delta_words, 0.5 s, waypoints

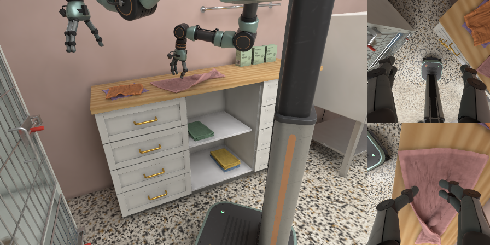R -49 283 1218, -15 97 19, -66 -24 71, 40, tips 0 -29 145, 12 28 147, -12 28 147. L -379 67 863, 0 100 0, 40 0 92, 126, tips 0 75 145, 12 -74 147, -12 -74 147. Camera 1249, -3 44 90, 100 7 0

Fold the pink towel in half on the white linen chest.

R left 36 down 2 near 47 tipnear 4 ccw 4 tipleft 1 close 1t500500500i500500500m500500500 L right 0 tipaway 0
